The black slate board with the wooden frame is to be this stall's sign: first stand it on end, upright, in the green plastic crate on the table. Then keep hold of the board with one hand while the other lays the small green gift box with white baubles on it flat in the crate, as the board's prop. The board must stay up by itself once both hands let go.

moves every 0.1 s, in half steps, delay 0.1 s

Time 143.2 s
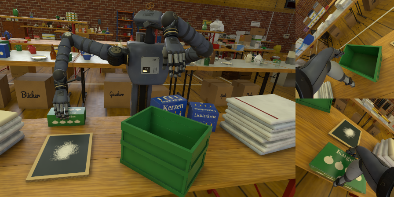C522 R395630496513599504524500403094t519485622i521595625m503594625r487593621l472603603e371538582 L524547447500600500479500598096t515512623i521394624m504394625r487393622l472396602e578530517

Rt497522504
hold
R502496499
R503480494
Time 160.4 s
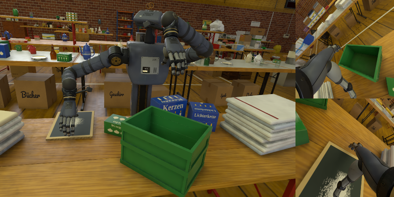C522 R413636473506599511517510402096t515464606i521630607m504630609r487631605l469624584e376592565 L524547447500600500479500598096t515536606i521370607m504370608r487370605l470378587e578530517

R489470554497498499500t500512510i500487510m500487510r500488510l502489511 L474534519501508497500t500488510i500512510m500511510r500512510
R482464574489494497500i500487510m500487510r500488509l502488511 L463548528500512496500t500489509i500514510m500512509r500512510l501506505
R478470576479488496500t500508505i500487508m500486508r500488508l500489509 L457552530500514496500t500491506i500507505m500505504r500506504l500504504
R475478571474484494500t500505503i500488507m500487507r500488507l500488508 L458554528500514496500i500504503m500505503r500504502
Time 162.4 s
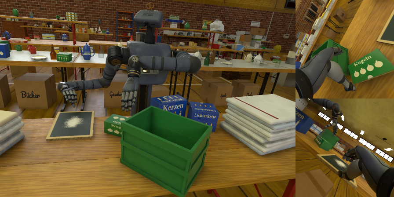C522 R391632534548558434535419454042t515518624i521574625m504575625r488577621l472579609e422622613 L481603476515599496527500596096t515520618i521386619m504385621r487384616l471388596e561555510

R502542492474492478500 L473554517501508497500
R505542488474492478500i500502500m500501500 L483556511499506498500e488558502
R507540484475492480500 L494558506e496574505
R507530487481494483500 L498546501e500548504
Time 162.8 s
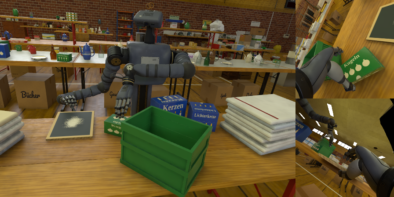C522 R391641532560534428522406474045t515517624i521576625m504577625r488577621l472579609e421628601 L476616479517598495533499595096t515520618i521386619m504385621r487384616l471388596e557566511

R503514494 L502522499e501516502
Le503504501
hold
hold
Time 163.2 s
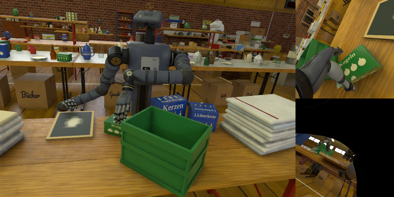C522 R392643531563526427517403480045t515517624i521577625m504577625r488577621l472579609e421629599 L476620479517598495533499595096t515520618i521386619m504385621r487384616l471388596e557568511

R509500479496500497500t500505500i500495500m500496500r500495500l500495500 L499520498e500528504
R520500457493500495500 L499540498e498548508
R525502450492500493500t500505500i500495500m500496500r500495500l500495500 L499548498e499548510
R522502453492500493500t500504500i500495500m500496500r500495500l500495500 L499544498e499540510
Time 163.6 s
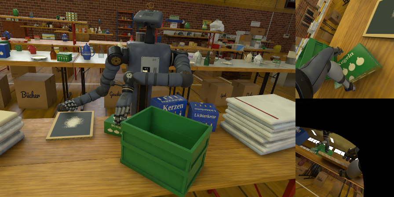C522 R395643525564522426514402484037t515521624i521572625m504573625r488573621l472575609e423631594 L476626479517598495533499595096t515520618i521386619m504385621r487384616l471388596e557576513

R514500472t500504500i500495500m500496500r500496500 L500526500e499526507
R505500493499500498500t500504500i500497500m500496500r500497500 L501508502
Rt500508498i500496499m500498499 L501500502
Rt500501500i500499500m500498500
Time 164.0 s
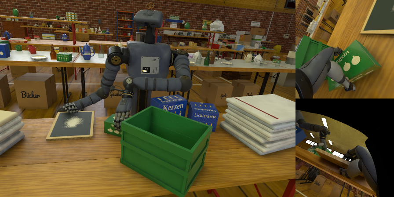C522 R397643520565518426511402487027t515526624i521567625m504569625r488568621l472571609e424632591 L476631479517598495533499595096t515520618i521386619m504385621r487384616l471388596e557580514

Rt500506500i500493500m500493500r500493500l501493500
Rt501514500i500489498m500493501r500492501l500490500
Ri500488497m500493501r500492500
Ri500487496m500492501l500496500
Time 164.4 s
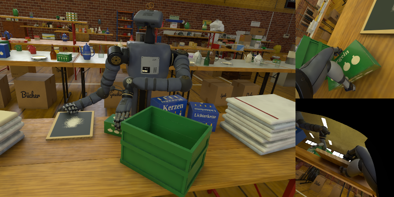C522 R397643520565518426512402487011t516535624i521559624m504562625r488562622l472563609e424632592 L476631479517598495533499595096t515520618i521386619m504385621r487384616l471388596e557580514

R500498500t501514497i500487495m500493500
Rt502520494i499486494m500491499
Rt502526490i499486494m500489497
Rt502528489
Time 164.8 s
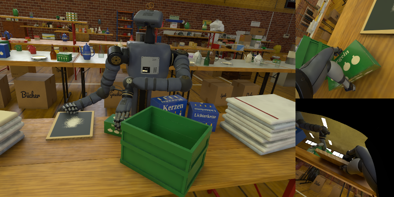C522 R397643520565518426512402487007t516536626i523557624m503558628r488559621l472561609e424632592 L476630479517598495533499595096t515520618i521386619m504385621r487384616l471388596e557580514

Rt502530488
Rt501531487
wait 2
Lt499498502i500511505m500513504r500514505l500507505
Lt500489505i501515505m500515503r499515504
Lt501489504i501515504m500515502r499515504l500506504
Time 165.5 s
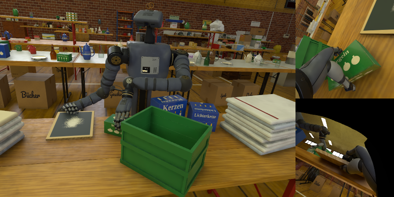C522 R397643520565517426511402487007t515536626i523557624m503558628r488559621l472561609e424632592 L476630479517598495533499595096t515520619i521391622m504392623r487392619l471391599e557580514

Lt502486504i500515503m500515501r500515502
Li500515502m500514501r501515501
Lt501493502i500515502m500515500r501515501l501501501
Lt500488503i500515501m500515499r501515500
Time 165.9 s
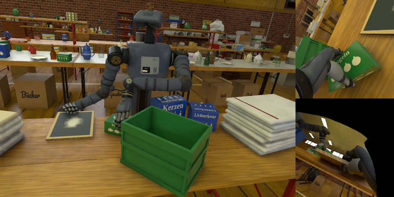C522 R397643520565517426511402487007t515536626i523557624m503558628r488559621l472561609e424632592 L476630479517598495533499595095t517515621i521404625m504405625r487405621l472395602e557580514

Lt500480504i500515501m500515499r501515500
Lt500478505i500515501
Lt499479504m500515499
hold
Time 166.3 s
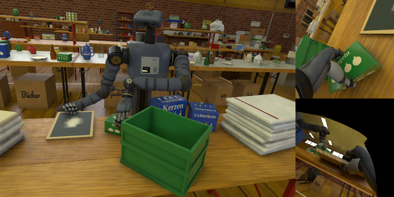C522 R397643520565517426511402487007t515536626i523557624m503558628r488559621l472561609e424632591 L476630479517598495533499594094t519515622i521406625m503407625r487408622l472396602e557580513

hold
R505468484509500500500 L500484500
R509438463516500500500 L500466500
R514430442519500501500 L502448499
R518438426519500501500e490498499 L504436503500500500500
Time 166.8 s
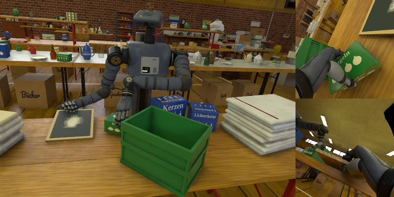C522 R399635514565524427512403479007t515536626i523557624m503558628r488559621l472561609e425632594 L476626479517598495533499594093t522515622i521406625m503407625r487408622l472396602e557577513

R519442414517502502500e482498487 L506424503
R518442410516502500500e478500478 L506420503e508442489
R522442408516502500500e473498467 L508420502e510418490
R521444406516502500500e465494462 L509420504500502500500e510406492
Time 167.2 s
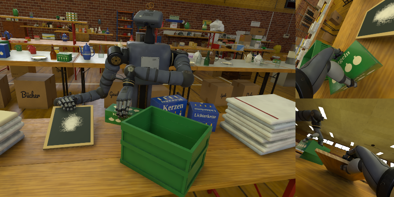C522 R403623495564534431512407465006t515536626i523557624m503558628r488559621l472561609e419631589 L477610479517599495533499594093t522515622i521406625m503407625r487408622l472396602e559565511

R521446406517502502500e477496479 L507420505e511404499
R521446406519502501500e453486453 L507420505e508416502
R520444404519502501500e443478447 L507420505e507420508
R518444405518502504500 L509420504e508414514
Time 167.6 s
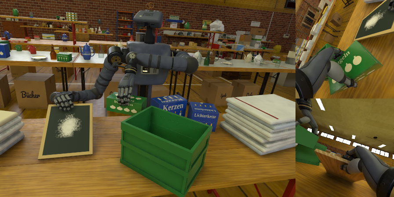C522 R408611474564544437513413452006t515537625i523558624m503558628r488559622l472561609e409628578 L479593480516599495534499594093t522515622i521406625m503407625r487408622l472396602e561545511

R520442409520504503500 L509420504500502500500e509410520
R520438413524504503500 L511422503e509414525
R519432419528504505500 L520432498e513440520
R516426422533504507500 L528444493500502500500e525480509
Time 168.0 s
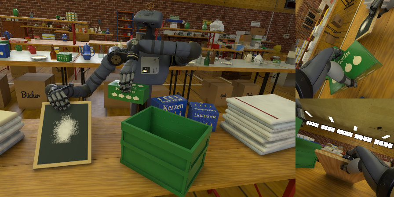C522 R412599454561557445514423437006t515537625i523558625m503558628r487560622l472561609e392616565 L481576481516599494535500594093t522515622i521406625m503407625r487408622l472396602e563528516

R516426422536502507500 L544464485500504500500
R517430424533502507500 L555482479500506500500
R513444438526504506500 L551492481
R509458454519504505500 L540496485500504500500
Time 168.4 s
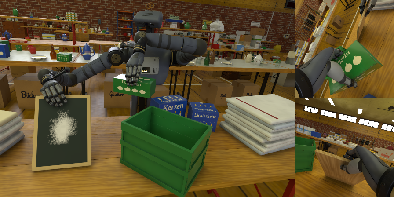C522 R416586438558572462518443419006t515538625i524559625m503559629r487560622l472561609e377590548 L491570477516599494538499593093t522515622i521406625m503407625r487408622l472396602e573529517

R505464460515504503500 L533498489
R503466460515504503500 L533498489502504499500
R503466460515504503500 L536498487502504499500
R506462458515504503500 L538498486500504500500
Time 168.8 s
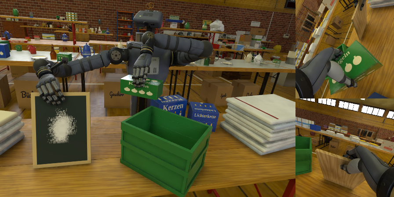C522 R418580429555579472518456412006t515538625i524560625m503559629r487560622l472561609e377578537 L498570474516599494540499591093t522515622i521406625m503407625r487409622l472396602e580531517

R509462458515502503500 L536498487
R509460458515502503500 L538496486500502500500
R513442465514508504500 L548496480500506500500
R518416474510514501500 L562498475500508500500
